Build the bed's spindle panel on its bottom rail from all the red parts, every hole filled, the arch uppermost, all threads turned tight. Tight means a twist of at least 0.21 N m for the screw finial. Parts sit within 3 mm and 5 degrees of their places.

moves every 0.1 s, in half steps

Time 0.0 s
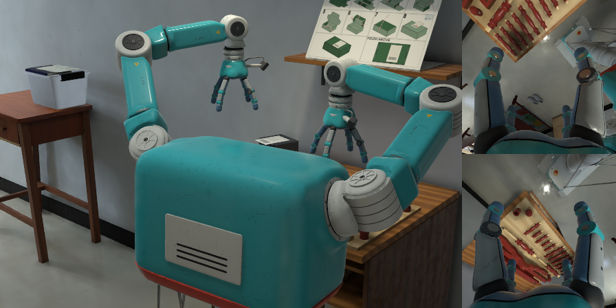C517 R565617634500600501419500558126t500427623i572500623m500572623r428500623e611576578 L500595688500600500580500441126t500573623i573500623m500427623r427500623e433555663

R499498497 L499498497
R499494497 L499494497
R498482499e501506507 L499482497e498506514
R498468499e502502510 L499468497e498502521
R498458499e499490508 L498458499e499490519
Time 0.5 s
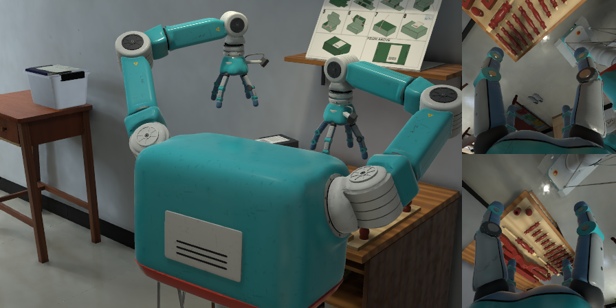C517 R565613634500600501419499558126t500427623i572500623m500572623r428500623e611576579 L500591688500600500580500441126t500573623i573500623m500427623r427500623e433556665

R497450497e497480507 L497448497e502484516
R499444497e496474505 L499442497e505478513
R499450497e496472505 L498450499e504476510
R498456499e497472503 L500458500e503474508
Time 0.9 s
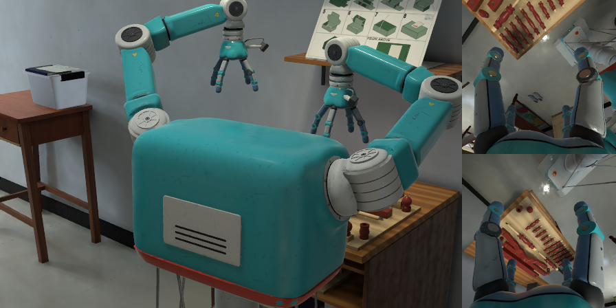C517 R565603634500600501419499558126t500427623i572500623m500572623r428500623e610571580 L500580688500600500581500441126t500573623i573500623m500427623r427500623e434551668

R498458499e497472503 L498458499e501474507
R501458498e497472501 L499456497e501472507
R499456497e497470501 L499456497e501472507
R499454497e497470503 L501456498e504472506
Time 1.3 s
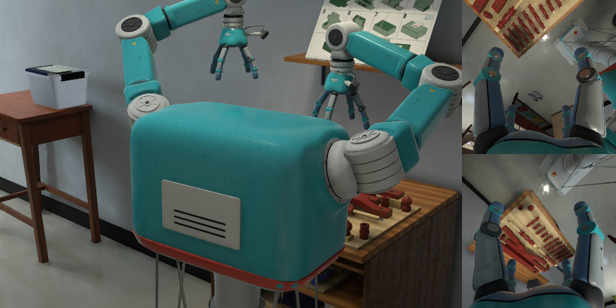C517 R565594634500600501419499558126t500427623i572500623m500572623r428500623e609564581 L500572688500600500580500441126t500573623i573500623m500427623r427500623e435545669

R498458499e497472503 L501458498e504474506
R498462499e497472503 L498460499e501474507
R499458497e497472503 L498458499e503474508
R499458497e497472503 L499458497e505476509
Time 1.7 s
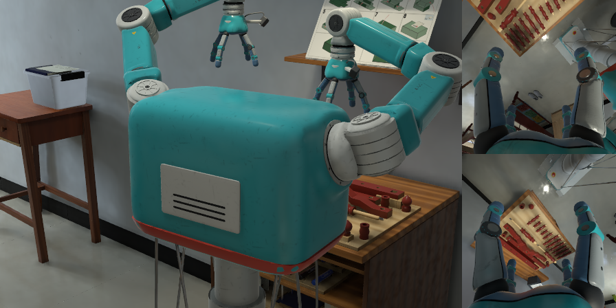C517 R565585634500600501419500558126t500427623i572500623m500572623r428500623e609558582 L500563688500600500580500441126t500573623i573500623m500427623r427500623e436539671

R498462499e498476506 L499462497e504480510
R500472500e500482504 L501472498e502484512
R500484500e500496504 L500484500e502498510
L498494499e504506506
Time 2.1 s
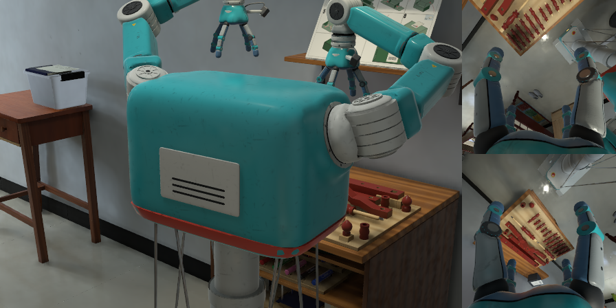C517 R565579634500600501419499559126t500427623i572500623m500572623r428500623e608554582 L500557688500600500580500441126t500573623i573500623m500427623r427500623e437536673

hold
hold
hold
hold
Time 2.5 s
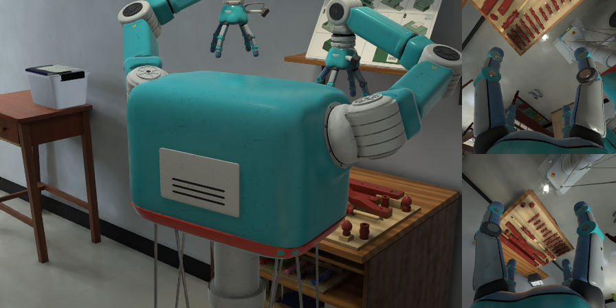C517 R565579634500600501419499559126t500427623i572500623m500572623r428500623e608555583 L500557688500600500580500441126t500573623i573500623m500427623r427500623e437537673

B500500502
B500500506
B500500512
B500500518
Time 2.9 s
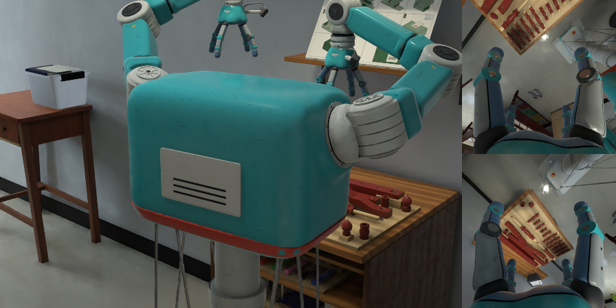C517 R565580635500600501418499558126t500427623i572500623m500572623r428500623e608555584 L500557688500600500581500441126t500573623i573500623m500427623r427500623e435537672

B500501523
B500502528
R498498499 L498498499 B500503533
B500504537
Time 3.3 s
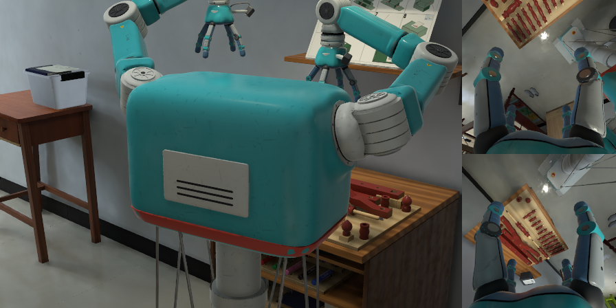C517 R559579639500600501414499551126t500427623i572500623m500572623r428500623e606555592 L489557687500600500586500448126t500573623i573500623m500427623r427500623e427537666

B500505541
B499507546
L498498499 B499508550
L497496497 B500510556
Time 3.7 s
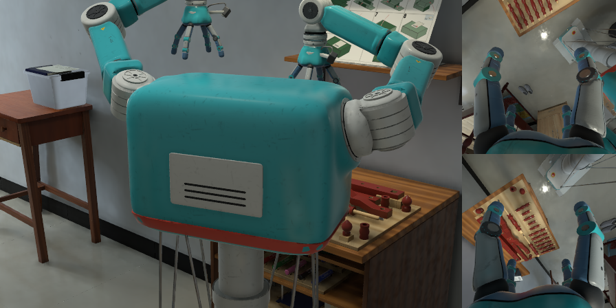C517 R548579646500600501408499539126t500427623i572500623m500572623r428500623e601555605 L472557683500600500592500460126t500573623i573500623m500427623r427500623e414537655

B501512560
R497498501 B501514563
B502516565
L499498497 B503518570
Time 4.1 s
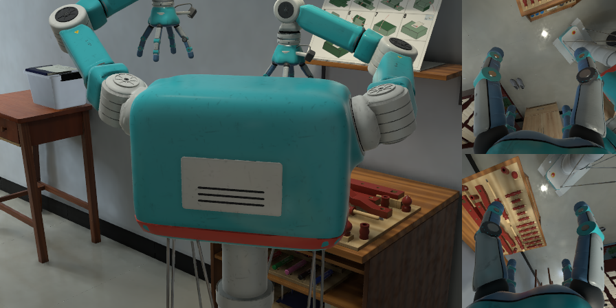C517 R531579652499600501402499521126t500427623i572500623m500572623r428500623e591555623 L450557675500600500598500478126t500573623i573500623m500427623r427500623e398537636

B503520570
B503522570
B503525571
R498498499500498500500 B503528571
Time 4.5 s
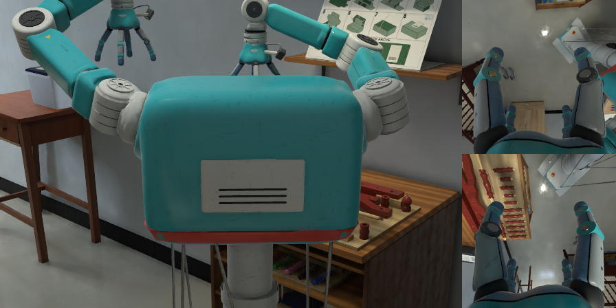C517 R510579657499600500400499497126t500427623i572500623m500572623r428500623e576555642 L426557660500600500600500501126t500573623i573500623m500427623r427500623e384537610

B502530573
B502533573
B502536573
L498496499 B502539570
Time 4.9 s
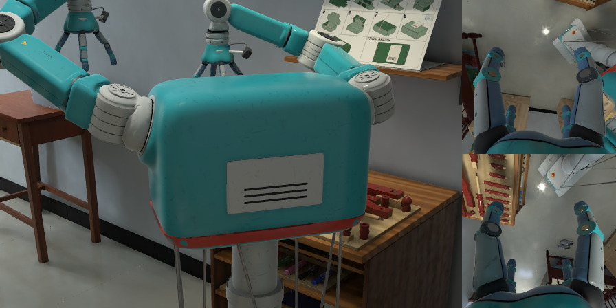C517 R485579657499600500405499470126t500427623i572500623m500572623r428500623e552555660 L403557638500600500596500528126t500573623i573500623m500427623r427500623e376537579

B502542565
B502545565
B502548564
B501551563
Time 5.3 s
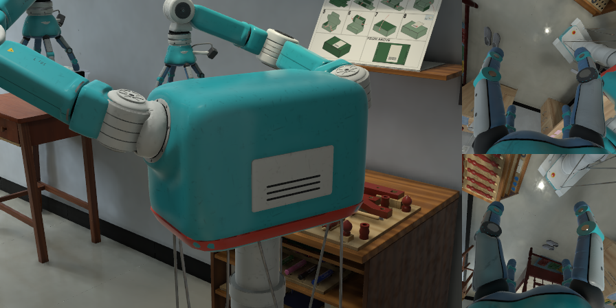C517 R464579653499600500414499450126t500427623i572500623m500572623r428500623e525555672 L388557616500600500587500549126t500573623i573500623m500427623r427500623e376537549

B500554563
B500557562
R501496498 L501498498 B500561559
B500563558
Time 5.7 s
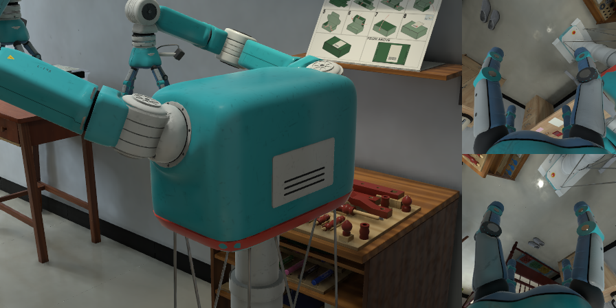C517 R440579642499600500431499428126t500427623i572500623m500572623r428500623e497555677 L378557586500600500571500571126t500573623i573500623m500427623r427500623e383537521

B499566556
B499568553
B499571549
B500574546
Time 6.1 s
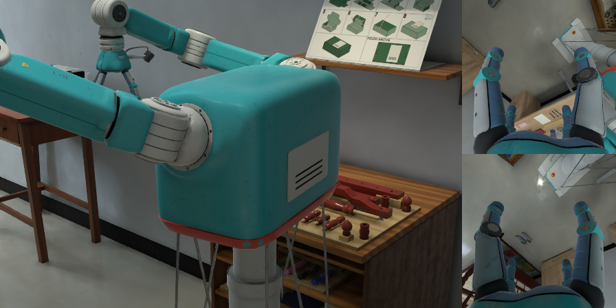C517 R424579629500600500448499414126t500427623i572500623m500572623r428500623e472555676 L375557560500600500553500585126t500573623i573500623m500427623r427500623e395537498

B501577546
B503578555
L503494497 B504579571
B509582549
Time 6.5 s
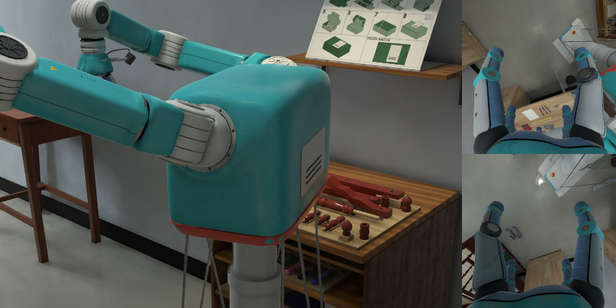C517 R415579615499600500465499406126t500427623i572500623m500572623r428500623e452555669 L380557538499600500537500593126t500573623i573500623m500427623r427500623e410537481

B510584530
B509584526
L506496502 B508586519
B507588513
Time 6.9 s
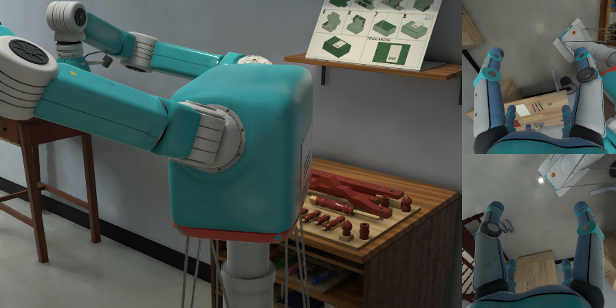C517 R405579604500600500479499402126t500427623i572500623m500572623r428500623e436555663 L381557523500600500523500597126t500573623i573500623m500427623r427500623e420537470

B506589508
R503498503500502500500 L500496504 B505590504
R504498502 B505591499
B504592494
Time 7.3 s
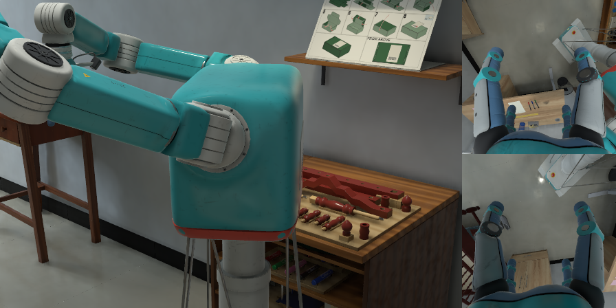C517 R401580597500600500486500401126t500427623i572500623m500572623r428500623e427555659 L383557515500600500515500599126t500573623i573500623m500427623r427500623e426537466

B503593489
hold
hold
hold
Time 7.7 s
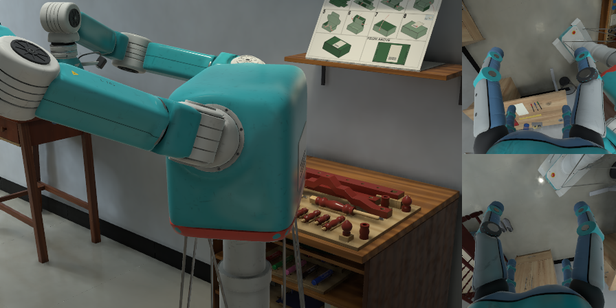C517 R403580603500600499480499402126t500427623i572500623m500572623r428500623e432555662 L380557522500600500522500598126t500573623i573500623m500427623r427500623e421537469

R503496493 L504498491
hold
L494500508
R501498507 L501496509
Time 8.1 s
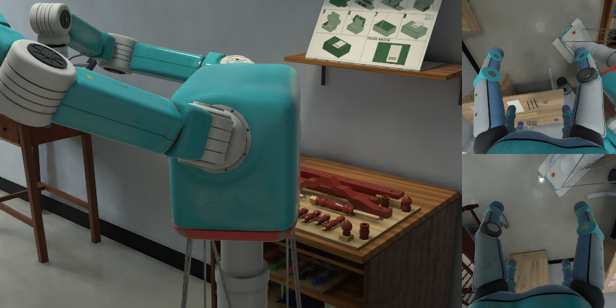C517 R400580595500600500488500401126t500427623i572500623m500572623r428500623e426555658 L384558512500600500514500599126t500573623i573500623m500427623r427500623e426537465

hold
hold
hold
R499498497 B500500498
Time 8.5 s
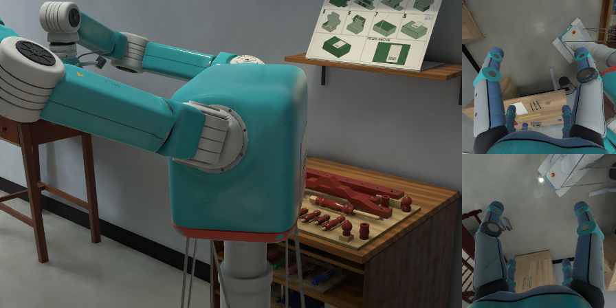C517 R402579598500600499484499401126t500427623i572500623m500572623r428500623e429555660 L383557516500600500517500599126t500573623i573500623m500427623r427500623e425537466

B501502472
R499500508 L496500509 B501502467
B508500471
L499498497 B510500468
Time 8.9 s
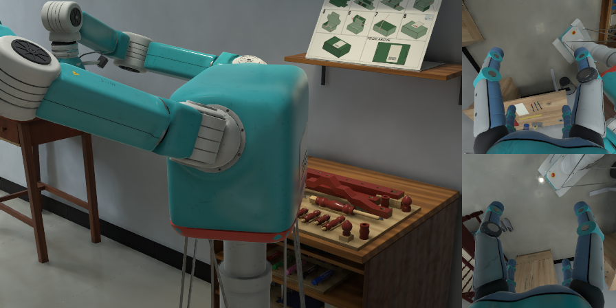C517 R404579604499600500479499402126t500427623i572500623m500572623r428500623e433555663 L380557522500600500523500597126t500573623i573500623m500427623r427500623e418537470

B513499464
B515498458
B516497453
R502498501 L501498503 B518495450
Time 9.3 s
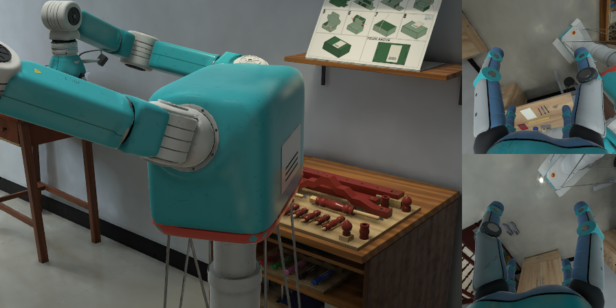C517 R401579613500600500469500405126t500427623i572500623m500572623r428500623e437555671 L370557535500600500532500595126t500573623i573500623m500427623r427500623e401537481

B520493446
B522491444
B524489446
B526487452
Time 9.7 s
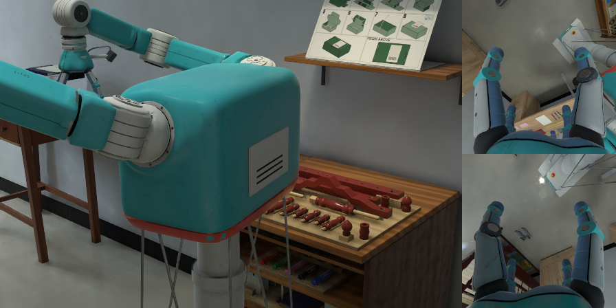C517 R402579636500600500449500414126t500427623i572500623m500572623r428500623e449555683 L354557567500600500552500585126t500573623i573500623m500427623r427500623e373537505

B527485451
B527483446
B528481444
B528479441
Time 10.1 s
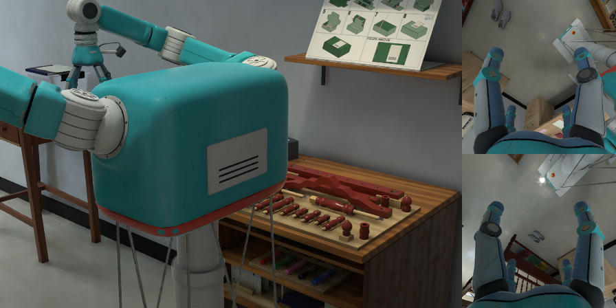C517 R405579660499600500431500428126t500427623i572500623m500572623r428500623e461555695 L342557603500600500570500572126t500573623i573500623m500427623r427500623e348537538

R502498501 L500498500 B528476440
B529473440
B530471439
B531468438
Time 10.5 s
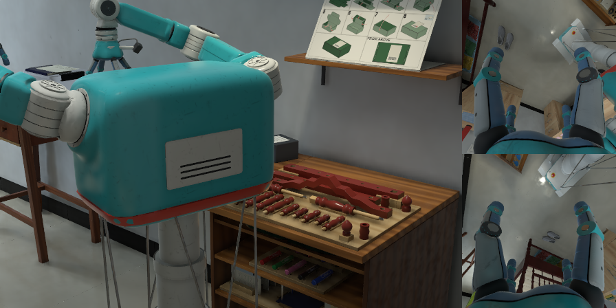C517 R414580684500600500415500447126t500427623i572500623m500572623r428500623e478555704 L340557644500600500585500552126t500573623i573500623m500427623r427500623e330537580

B532466439
B533463441
B534461443
L502498501 B534459445
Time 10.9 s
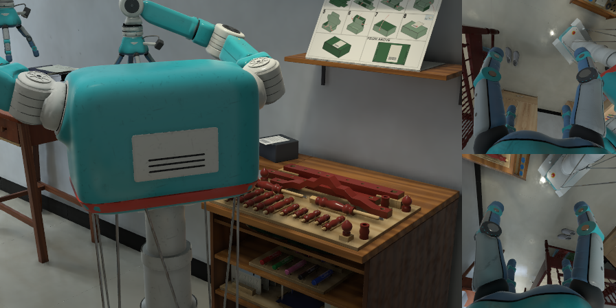C517 R429579704500600500405500469126t500427623i572500623m500572623r428500623e496555709 L347557684500600500595500530126t500573623i573500623m500427623r427500623e322537624

B534458448
B532456451
B530454455
R501496498 B528452460
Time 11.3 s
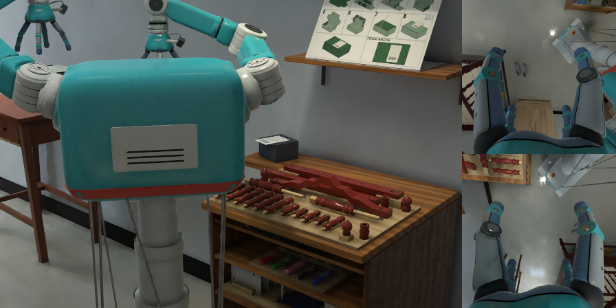C517 R444580719500600500401500487126t500427623i572500623m500572623r428500623e512555711 L360557715500600500599500512126t500573623i573500623m500427623r427500623e324537665

B526450465
B524448470
B522447476
B518446482
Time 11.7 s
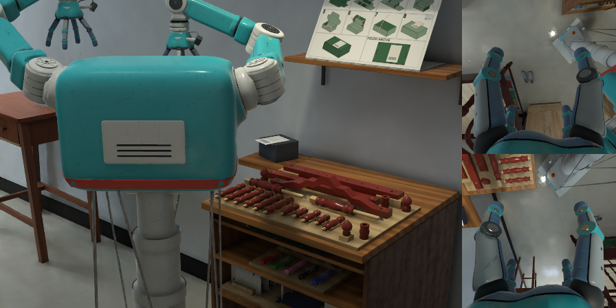C517 R460580732500600500400500505126t500427623i572500623m500572623r428500623e524555711 L377557742500600500600500493126t500573623i573500623m500427623r427500623e331537696

B515444488
L499496493 B513443494
B509442501
B506441507
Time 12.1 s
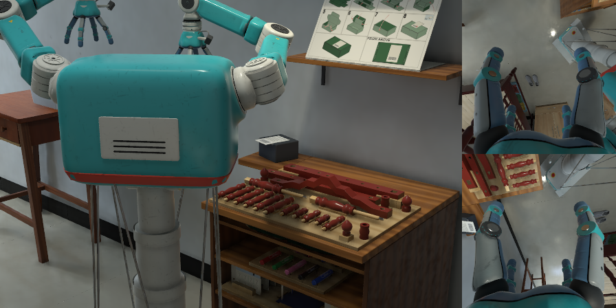C517 R469580737500600500401500514126t500427623i572500623m500572623r428500623e530555711 L386558755500600500599500485126t500573623i573500623m500427623r427500623e337537712

R498496495
L498496495
hold
hold
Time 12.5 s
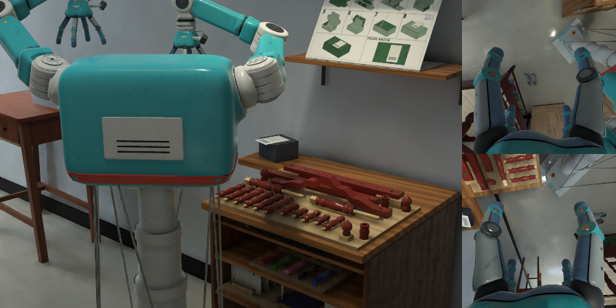C517 R463579738500600500400500508126t500427623i572500623m500572623r428500623e527555716 L379557751500600500600500490126t500573623i573500623m500427623r427500623e333537706

L508498501
hold
hold
hold
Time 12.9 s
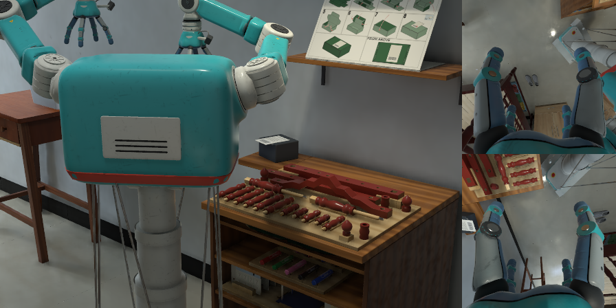C517 R468580738500600500401500513126t500427623i572500623m500572623r428500623e530555713 L385558754500600500599500486126t500573623i573500623m500427623r427500623e336537711

hold
L502496496
Rt500501500i499500500m500499500r501500500 B500500500
R517504490t500509500i491500500m500491500r509500500e526500496
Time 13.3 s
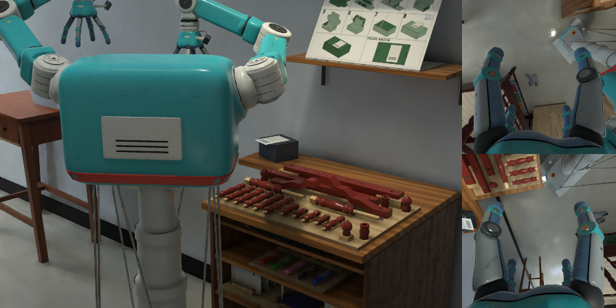C517 R466580738500600500401500511126t500428623i572500623m500572623r428500623e528555714 L383557753500600500599500488126t500573623i573500623m500427623r427500623e335537708

R550514478t500512500i488500500m500488500r512500500e564490486 L503498499
R580526470t500511500i489500500m500489500r511500500e594480472 L510500506
R588528461500498500500t500508499i490500499m500490499r510500499e604472459 L507496499500502500500
R584528455500496500500t500506500i490500500m500489500r510500500e601472449 L497494492
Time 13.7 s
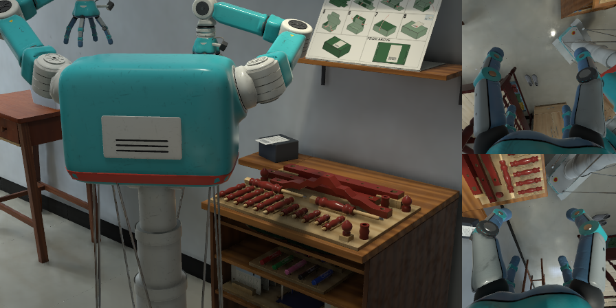C517 R481585732500600501401500511105t500441623i559500624m500559624r441500624e547551708 L385557754500600500599500487126t500573623i573500623m500427623r427500623e336537710

R588530456500496500500t500505500i489500500m500489500r511500500e595496449 L494496493
R592534460497496501500t500506500i488500500m500488500r512500500e591516447 L498498499500498500500
R594536461497496501500t500507500i489500500m500489500r511500500 L500498500
R593534459500496500500t500508500i489500500m500489500r511500500
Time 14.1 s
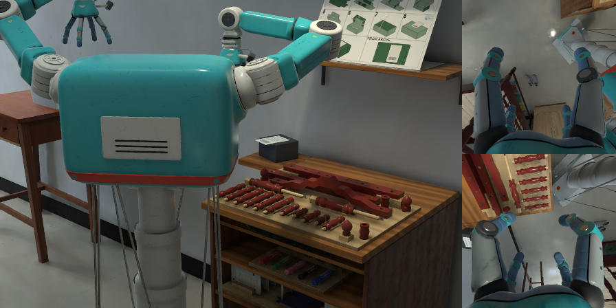C517 R501593724499600500400499508085t500448623i546500623m500546623r454500623e567552695 L384557754500600500599500487126t500573623i573500623m500427623r427500623e336537710

R592532456t500508500i488500500m500488500r512500500
R594532457500496500500t500508500i489500500m500489500r511500500
R596532457t500508500i495500500m500495500r505500500
R596534457498498499500t500512500i495500500m500496500r505500500
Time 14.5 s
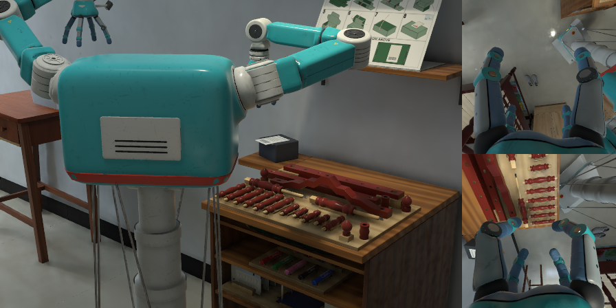C517 R521600714499600501400499506064t500457623i535500624m500534623r465500624e583556677 L384557754500600500599500487126t500573623i573500623m500427623r427500623e336537710

R594534457498496499500t500503500i494500499m500494499r506500499 L499498497
R594532457t500511497i481500494m500481494r519500494
R594532457501498498500t500503499i498500499m500498499r502500499
R595534459501498498500t500511498i489500497m500489497r511500497
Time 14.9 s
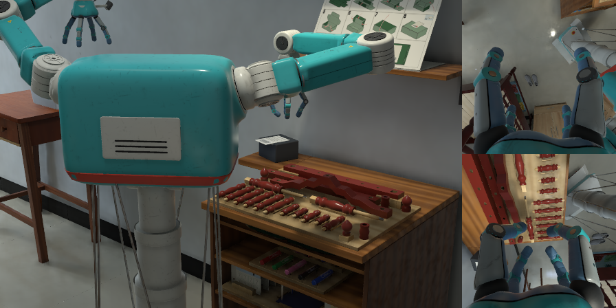C517 R542608705500600501400500504042t500468622i523500621m500523621r477500621e592555653 L384557754500600500599500487126t500573623i573500623m500427623r427500623e336537710

R593534459500496500500t500500502i509500503m500509503r491500503
R594534457500496500500t500499501
R594534457i509500502m500509502r491500502
R590542460500498500500
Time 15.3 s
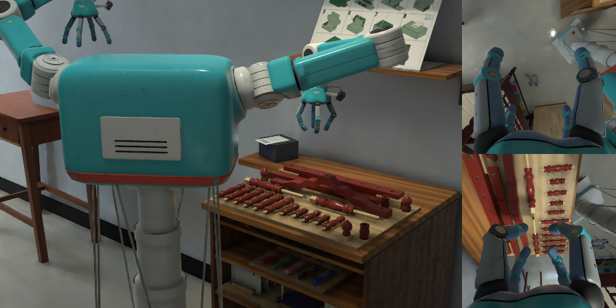C517 R560615698500600500400500501048t500468623i529500623m500529623r471500623e592548632 L384557753500600500599500487126t500573623i573500623m500427623r427500623e336537710

R583554463500496500500
R566572471501496498500
R543588481501496498500
R522600490500496500500
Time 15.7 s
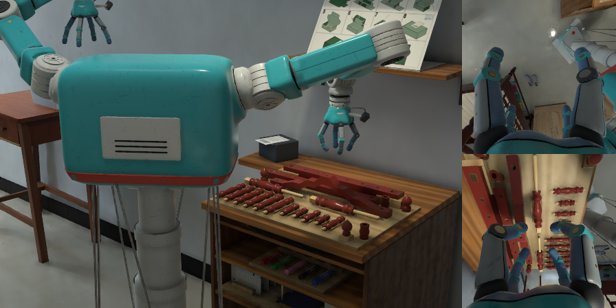C517 R576629691500600501400500499051t500468623i532500623m500532623r468500623e591546627 L384557753500600500599500487126t500573623i573500623m500427623r427500623e336537710

R509606495500496500500
R501604498
R499598497501498498500
R499580497
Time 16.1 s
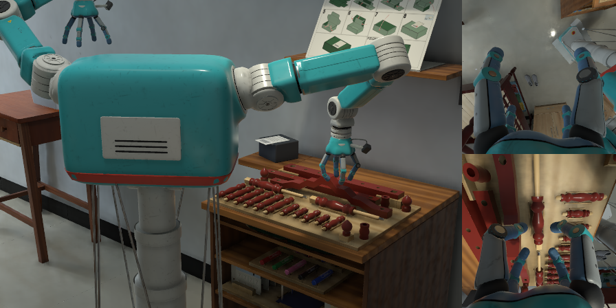C517 R577655690499600500400499496052t500468623i532500623m500532623r468500623e595557635 L384557754500600500599500487126t500573623i573500623m500427623r427500623e336537710

R499562497500498500500
R500536500
R500514500
hold
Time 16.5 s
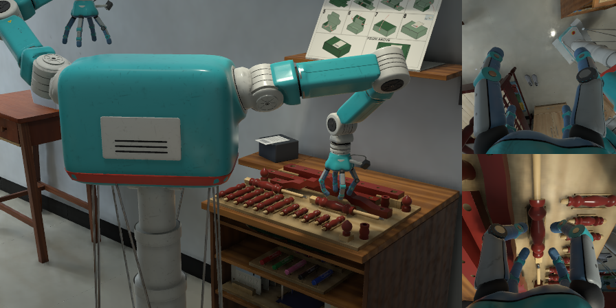C517 R577665690499600500400499495052t500468623i532500623m500532623r468500623e596564638 L384557754500600500599500487126t500573623i573500623m500427623r427500623e336537710

hold
hold
hold
R501494498
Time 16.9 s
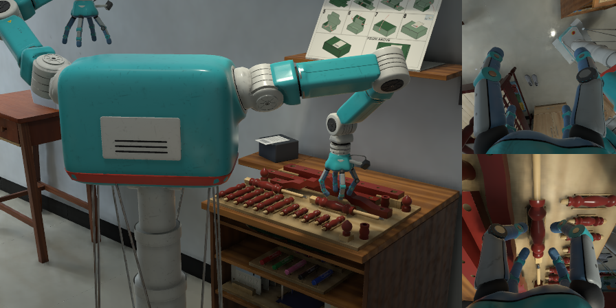C517 R577665690499600500400499495052t500468623i532500623m500532623r468500623e596564638 L384557754500600500599500487126t500573623i573500623m500427623r427500623e336537710

hold
R500494500
hold
hold
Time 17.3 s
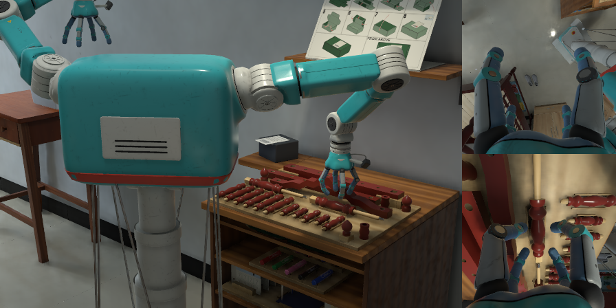C517 R577664690499600500400499495052t500468623i532500623m500532623r468500623e596563638 L384557753500600500599500487126t500573623i573500623m500427623r427500623e336537710

R500502500
R497514503502498501500
R493528506
R495536507e501524524
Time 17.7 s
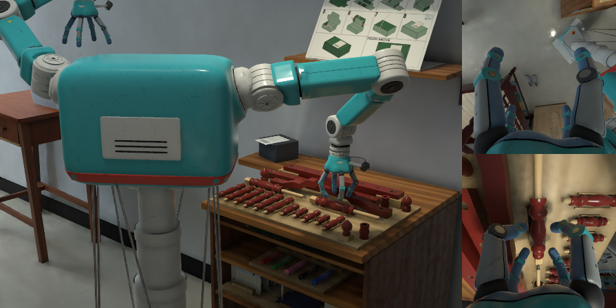C517 R577666691499600501400499495052t500468623i532500623m500532623r468500623e596566639 L384557753500600500599500487126t500573623i573500623m500427623r427500623e336537710

R496536505e501526518
R498528504e500520515
R498522499e501516509
R500510500
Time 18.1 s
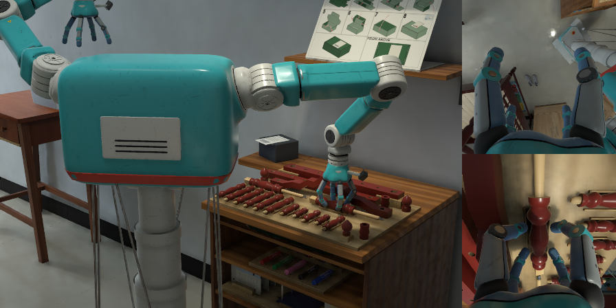C517 R576674692499600501400499495052t500468623i532500623m500532623r468500623e596570643 L384557753500600500599500487126t500573623i573500623m500427623r427500623e336537710

hold
hold
R501498498t500504500i496500500m500496500r504500500
Ri495500500m500495500r505500500
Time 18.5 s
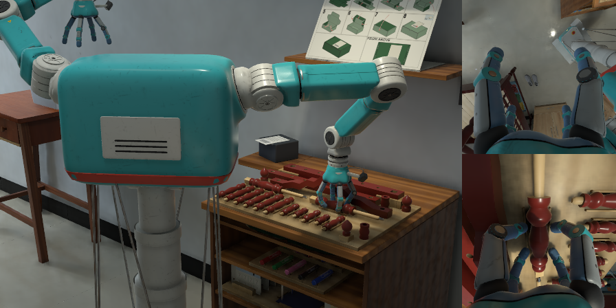C517 R576675692499600501400499495051t500468623i532500623m500532623r468500623e596571643 L384557754500600500599500487126t500573623i573500623m500427623r427500623e335537710

Rt500504500r505500500
Rt500504500i495500500m500495500r505500500
Rt500504500i495500500m500495500r505500500
Rt500504500i495500500m500495500r505500500
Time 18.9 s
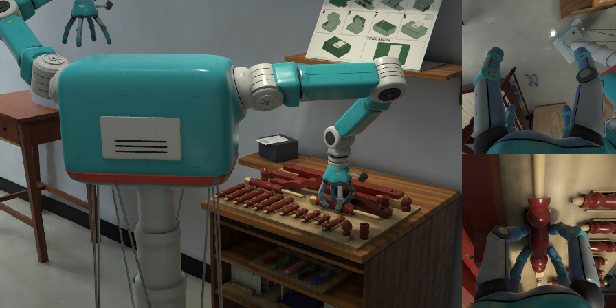C517 R576675692499600501400499495040t500473623i526500623m500527623r473500623e596571643 L384557754500600500599500487126t500573623i573500623m500427623r427500623e335537710

Rt500504500i499500500m500500499r500500499
Rt500503499i495500498m500494498r506500498
Rt500508497i487500495m500486495r514500495
Rt500512494i480500491m500479491r521500491
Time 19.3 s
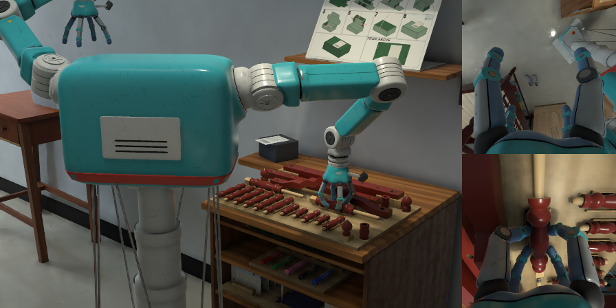C517 R576675692499600501400499495038t500475623i525500623m500526623r474500623e596571643 L384557754500600500599500487126t500573623i573500623m500427623r427500623e335537710

R500496500t500513494i480500491
R500482500
R500466500
R498450499
